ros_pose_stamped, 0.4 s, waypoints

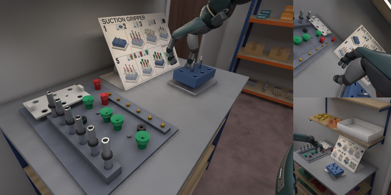R 500 62 176, 0 -1 -100, 99 11 0, 32, tips 15 23 124, 24 71 125, 7 71 125. Base. Camera 224 507 365, 57 -62 -54, -71 -70 5
pose: {position: {x: 0.5005, y: 0.0622, z: 0.1760}, orientation: {x: 0.665, y: 0.747, z: -0.002, w: 0.002}}
gripper: {position: 0.0324}
thumb: {thumb_x: 0.0150, thumb_y: 0.0233, thumb_z: 0.1245}
index: {index_x: 0.0239, index_y: 0.0706, index_z: 0.1253}
middle: {middle_x: 0.0067, middle_y: 0.0708, middle_z: 0.1251}
base: {forward: 0.0000, left: 0.0000, turn_left: 0.000}

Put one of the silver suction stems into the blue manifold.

pose: {position: {x: 0.4719, y: 0.2150, z: 0.1592}, orientation: {x: 0.532, y: 0.847, z: -0.001, w: -0.001}}
thumb: {thumb_x: 0.0152, thumb_y: 0.0233, thumb_z: 0.1245}
index: {index_x: 0.0238, index_y: 0.0707, index_z: 0.1253}
middle: {middle_x: 0.0066, middle_y: 0.0709, middle_z: 0.1250}
